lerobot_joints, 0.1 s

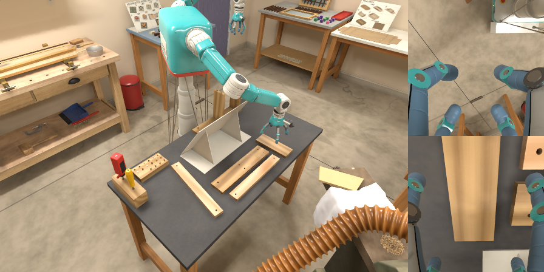R joints 19 72 -40 77 -102 66 20, 373 -579 99, 0 1 -100, -96 28 0, 126, tips 0 -73 123, 73 0 123, 0 73 123, -73 0 123. L joints 115 55 -100 108 -63 73 -69, 412 156 425, -1 -1 -100, -71 -70 2, 56, tips 0 35 123, 34 0 123, 0 -34 123, -34 0 123. Torso joints 594. Base. Camera -333 -1540 1033, 22 73 -65, 96 -28 1
{"right_j1.pos": 19.0, "right_j2.pos": 72.2, "right_j3.pos": -40.5, "right_j4.pos": 76.8, "right_j5.pos": -101.5, "right_j6.pos": 66.0, "right_j7.pos": 19.8, "right_grip.pos": 100, "right_thumb_x.pos": 0.0, "right_thumb_y.pos": -73.0, "right_thumb_z.pos": 123.0, "right_index_x.pos": 72.7, "right_index_y.pos": 0.0, "right_index_z.pos": 123.3, "right_middle_x.pos": 0.0, "right_middle_y.pos": 73.1, "right_middle_z.pos": 122.9, "right_ring_x.pos": -72.5, "right_ring_y.pos": 0.0, "right_ring_z.pos": 123.1, "left_j1.pos": 114.6, "left_j2.pos": 55.1, "left_j3.pos": -100.1, "left_j4.pos": 107.8, "left_j5.pos": -62.6, "left_j6.pos": 73.2, "left_j7.pos": -68.8, "left_grip.pos": 44, "left_thumb_x.pos": 0.0, "left_thumb_y.pos": 34.7, "left_thumb_z.pos": 123.1, "left_index_x.pos": 34.3, "left_index_y.pos": 0.0, "left_index_z.pos": 122.8, "left_middle_x.pos": 0.0, "left_middle_y.pos": -34.3, "left_middle_z.pos": 123.3, "left_ring_x.pos": -34.3, "left_ring_y.pos": 0.0, "left_ring_z.pos": 123.5, "t1.pos": 594.0, "forward.pos": 0.0, "left.pos": 0.0, "turn_left.pos": 0.0}

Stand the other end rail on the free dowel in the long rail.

{"right_j1.pos": 19.1, "right_j2.pos": 71.5, "right_j3.pos": -40.8, "right_j4.pos": 76.1, "right_j5.pos": -102.0, "right_j6.pos": 65.6, "right_j7.pos": 19.5, "right_grip.pos": 100, "right_thumb_x.pos": 0.0, "right_thumb_y.pos": -72.9, "right_thumb_z.pos": 123.0, "right_index_x.pos": 73.1, "right_index_y.pos": 0.0, "right_index_z.pos": 122.8, "right_middle_x.pos": 0.0, "right_middle_y.pos": 72.2, "right_middle_z.pos": 122.7, "right_ring_x.pos": -72.2, "right_ring_y.pos": 0.0, "right_ring_z.pos": 122.8, "left_j1.pos": 114.6, "left_j2.pos": 55.1, "left_j3.pos": -100.1, "left_j4.pos": 107.8, "left_j5.pos": -62.6, "left_j6.pos": 73.2, "left_j7.pos": -68.8, "left_grip.pos": 44, "left_thumb_x.pos": 0.0, "left_thumb_y.pos": 34.8, "left_thumb_z.pos": 123.0, "left_index_x.pos": 34.4, "left_index_y.pos": 0.0, "left_index_z.pos": 122.7, "left_middle_x.pos": 0.0, "left_middle_y.pos": -34.4, "left_middle_z.pos": 123.3, "left_ring_x.pos": -34.4, "left_ring_y.pos": 0.0, "left_ring_z.pos": 123.4, "t1.pos": 594.0, "forward.pos": 0.2, "left.pos": 0.0, "turn_left.pos": 0.0}
